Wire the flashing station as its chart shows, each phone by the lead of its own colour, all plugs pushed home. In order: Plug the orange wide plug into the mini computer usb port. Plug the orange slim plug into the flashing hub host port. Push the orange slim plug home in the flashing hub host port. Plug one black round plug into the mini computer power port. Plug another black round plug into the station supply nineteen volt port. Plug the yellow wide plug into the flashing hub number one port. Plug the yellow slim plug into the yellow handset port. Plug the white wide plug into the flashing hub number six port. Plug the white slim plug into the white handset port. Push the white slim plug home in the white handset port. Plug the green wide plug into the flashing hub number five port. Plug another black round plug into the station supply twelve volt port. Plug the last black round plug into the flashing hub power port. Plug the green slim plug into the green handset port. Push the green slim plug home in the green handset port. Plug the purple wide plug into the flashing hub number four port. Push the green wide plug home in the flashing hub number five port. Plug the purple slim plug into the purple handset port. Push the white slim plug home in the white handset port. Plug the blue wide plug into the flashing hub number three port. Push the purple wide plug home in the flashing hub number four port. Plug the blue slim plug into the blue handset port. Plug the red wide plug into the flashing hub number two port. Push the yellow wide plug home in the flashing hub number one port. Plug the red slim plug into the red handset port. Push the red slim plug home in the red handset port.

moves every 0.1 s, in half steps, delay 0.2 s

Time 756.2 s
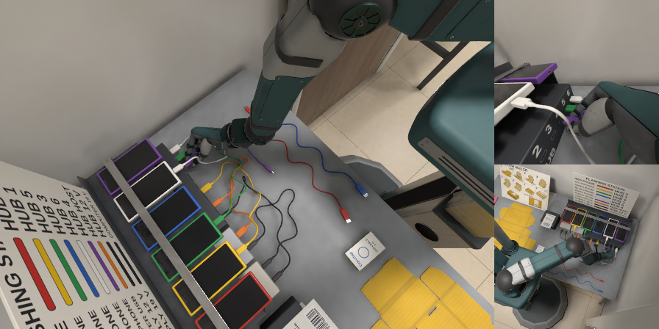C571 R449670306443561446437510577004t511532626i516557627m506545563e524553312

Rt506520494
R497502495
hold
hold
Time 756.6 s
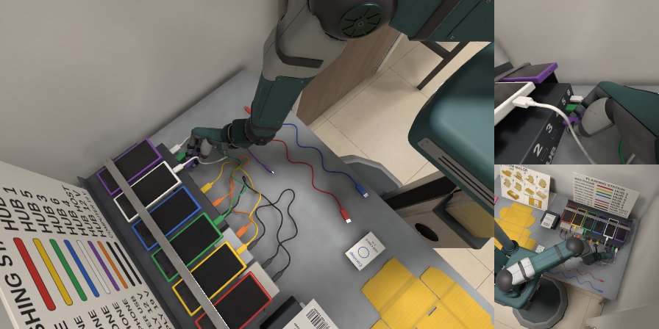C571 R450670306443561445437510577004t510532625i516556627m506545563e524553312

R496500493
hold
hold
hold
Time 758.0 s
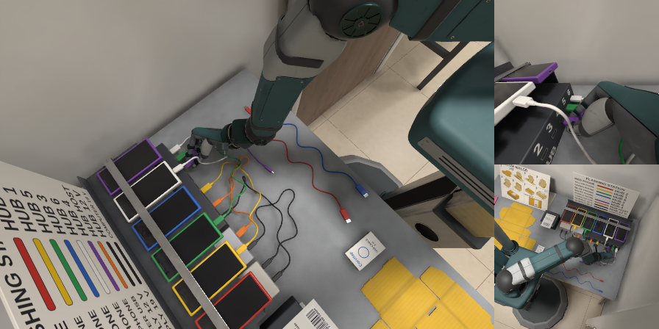C571 R450670305443561445437510577004t510532625i516556627m506545563e524553312

hold
hold
hold
hold
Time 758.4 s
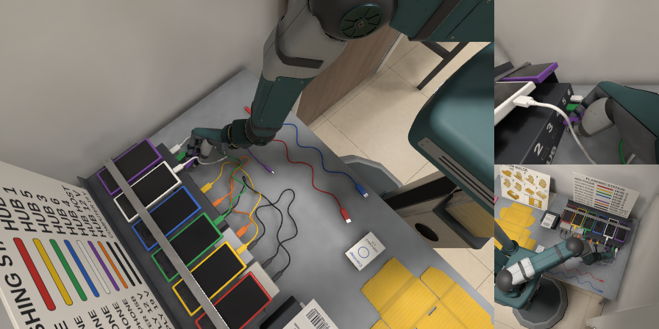C571 R450670305443561445437510577004t510532625i516556627m506545563e524553312

hold
hold
hold
hold
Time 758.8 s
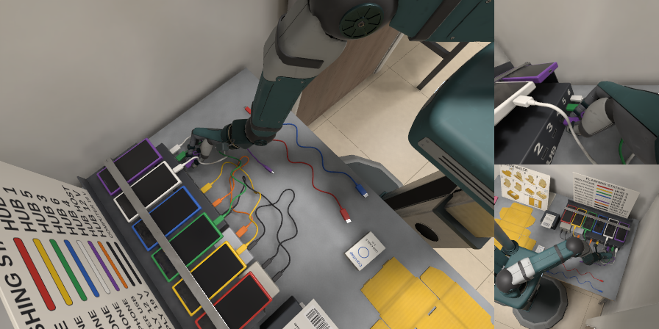C571 R450670305443561445437510577004t510532625i516556627m506545563e524553312

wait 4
R496502497496502509500
R499504498490506515500
R499504498487508518500
R498502501486508519500
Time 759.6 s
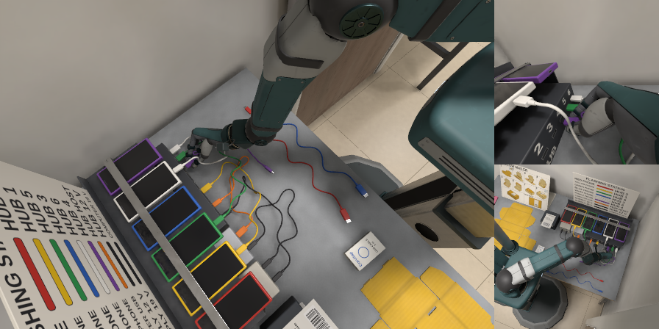C571 R450670305442560445437510577004t510532625i516556627m506545563e524553312

R498504501486506521500
R499504498486506521500
R499504498486506519500t507519495i503482494
R499502498486506519500
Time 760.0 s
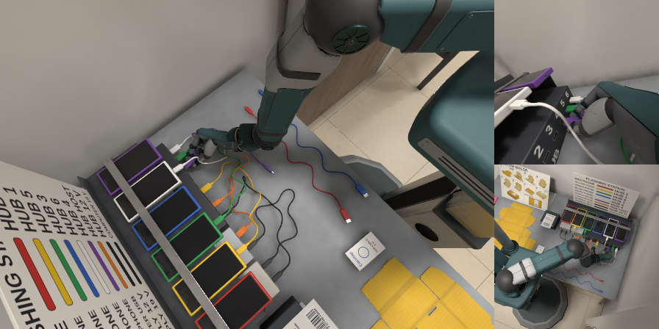C571 R450670306432547444440509580003t509532625i516556627m506545563e524560312

R496502497486504519500
R496504497487504518500
R496502497491502512500
hold
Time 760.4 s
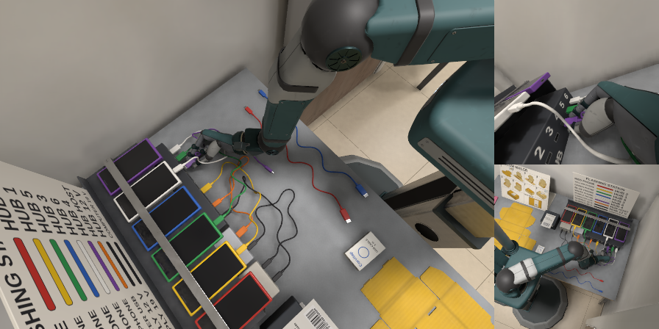C571 R450670306425534443442509581003t508532625i518555627m506545563e524567312

R495498498499500503500
R495498498
hold
hold
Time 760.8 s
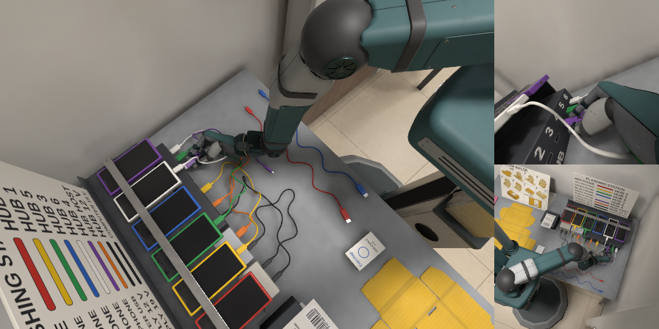C571 R450671306423526442443509581002t507532625i518555627m506545563e524571312

hold
R495496498504498495500
R496494497509498491500t509518496
R497494499511496487500t509517496
R497494499512496484500i501484494
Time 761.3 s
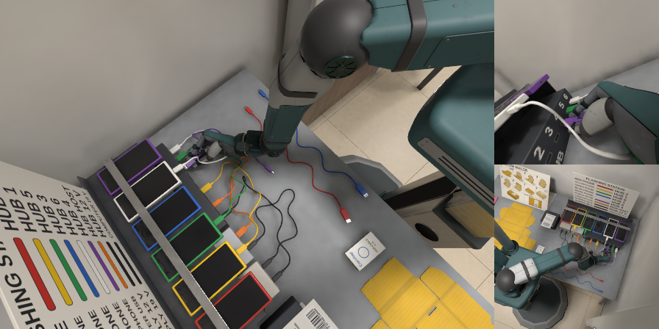C571 R450671306424529443442509581002t507532625i518555627m506545563e524570312

R498494501512496484500
R500494500510496485500
R501496502510496485500
R501496502512494484500t507515496i502487496
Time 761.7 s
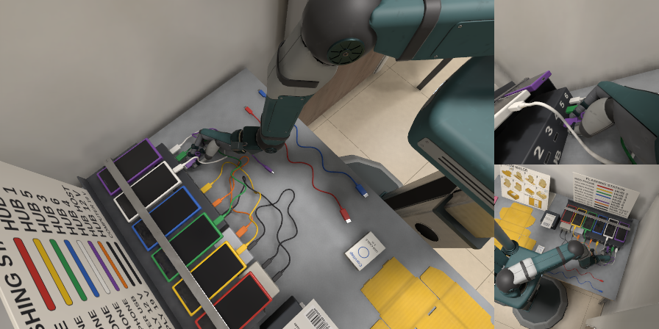C571 R450670306428540443441509580003t507531625i517554626m506545563e524563312

R501498502512494484500t506513497i501490497m500500501
R501496502510494485500i502490497m500500502
Rm500499503
R500498500m500499503
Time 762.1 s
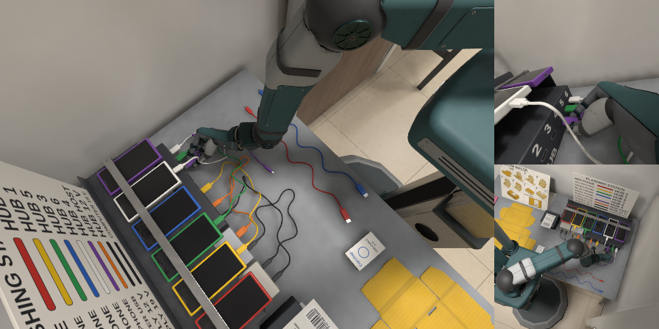C571 R451670306436553445439509579005t511531626i516556627m506545563e524557313

hold
hold
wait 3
R498500501498500496500
R499500503496502493500
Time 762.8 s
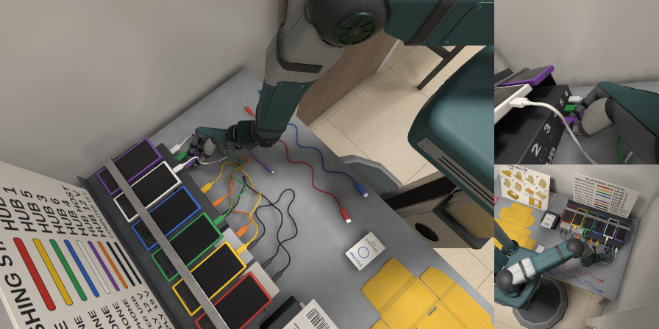C571 R451670306438555445439509579004t511530626i517555627m506544566e524555313

R497500504496502493500
R497502504496502493500
R496500502497502495500
hold
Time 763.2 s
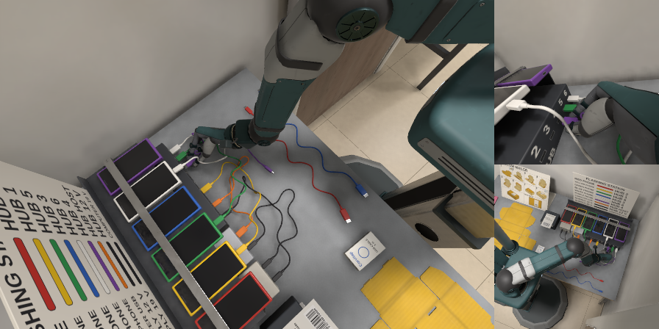C571 R450670307439557445440513579004t511530626i517555627m506544566e524554313

hold
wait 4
R499500498
Ri501489497
R497500499
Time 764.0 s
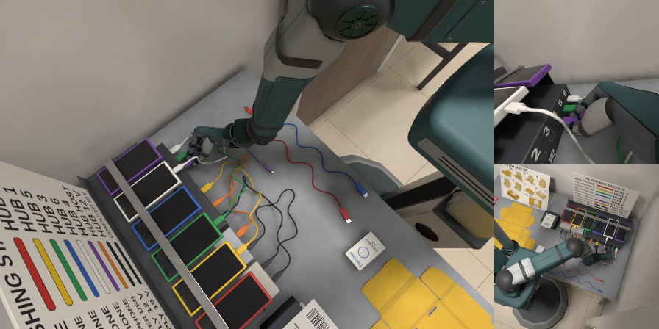C571 R450670307440557444441515579004t511530626i517555627m506544566e524554313

R497500499
R496500497
R498500496
R498500496
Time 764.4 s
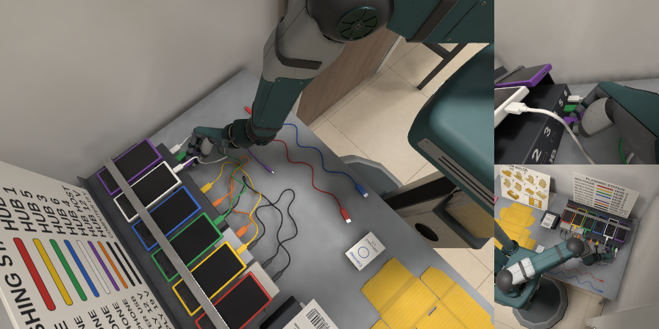C571 R450670306440557444441515579004t511530626i516556627m506544566e524554313

Rt505515497i502487496
R496500497500500500500t504514497i501488496
Rt504515496i502487496m500501499
Rt504517496i502486496m500501498
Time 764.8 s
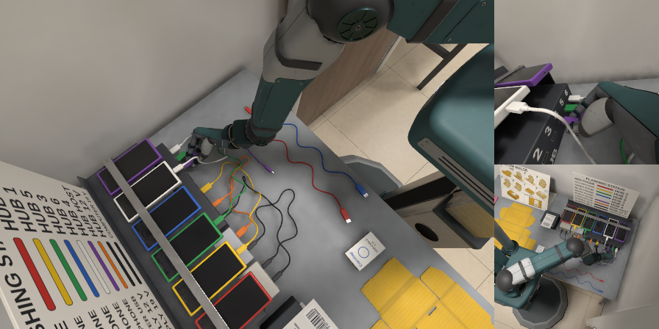C571 R449670306440557444441515579004t511530626i516556627m506544566e524554312

R496500497i503484495
Rt505518495i503483494m500500498
Rt506520495i503482494
hold
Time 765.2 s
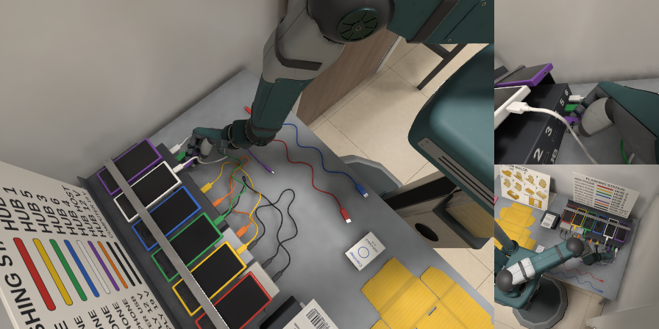C571 R449670306440557444441515579004t511531626i517556627m506545564e524554312

Rm500500499
hold
hold
Rt506522493i502480492
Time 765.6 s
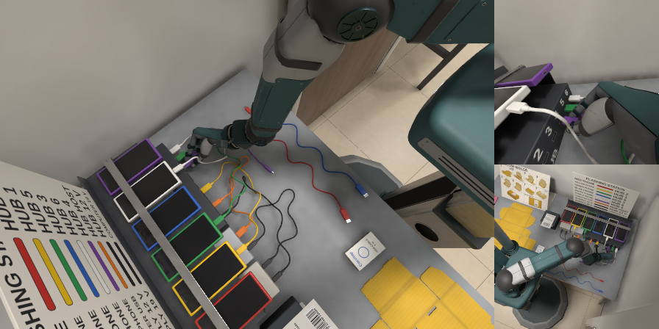C571 R449670306440557444441515579004t511531626i518555627m506545563e524554312

hold
R495500496
R495500496500498500500i502479492
hold
R495500496
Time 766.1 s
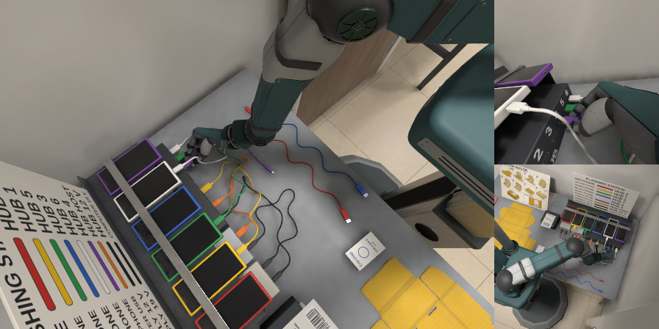C571 R449670306440557444441515579003t510532625i518556627m506545563e524554312

R495500496
hold
R495500496
hold
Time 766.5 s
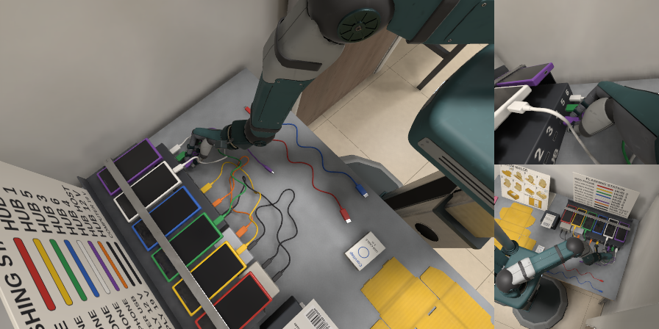C571 R449670306440557444440515579003t510532625i516557627m506545563e524554312

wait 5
R495498496t507523493i504476491
R494498494t507524492i504475490
hold
R494500494
R493500492
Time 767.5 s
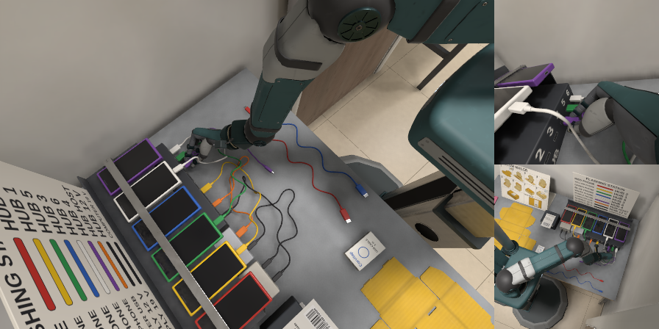C571 R449670305440557444440515579003t509533625i516556627m506545563e524554312

R493500492501498502500
R493500492
hold
R493500492
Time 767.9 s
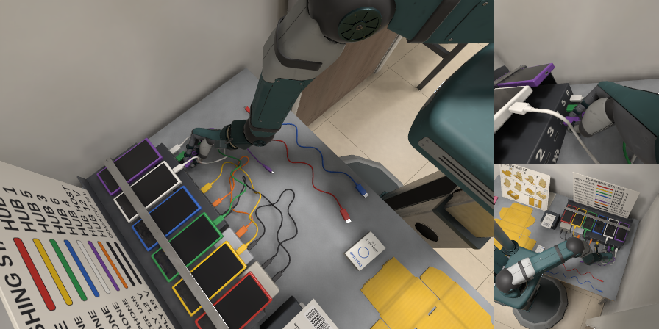C571 R449670305441557444440515579002t509533625i517556627m506545563e524554312

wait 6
Rt508525492i503473489
hold
R493502492
R492502490
Ri503473489
hold
